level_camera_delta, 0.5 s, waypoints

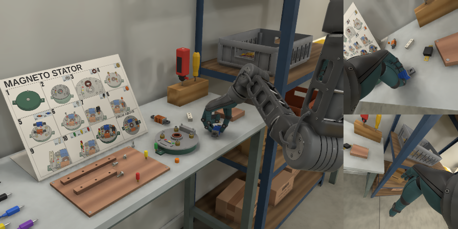R 541 360 1070, 0 100 0, -28 0 96, 96, tips 15 -12 123, 21 106 124, 4 106 125, -13 107 122. L 157 507 1015, 0 100 0, 93 0 -36, 20, tips 15 -30 124, 23 -64 125, 6 -64 125, -10 -40 62. Base. Camera 529, 0 41 91, 100 -1 0

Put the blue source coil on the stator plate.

L499489500500500500485t501491498i499505499m500505499r500499496
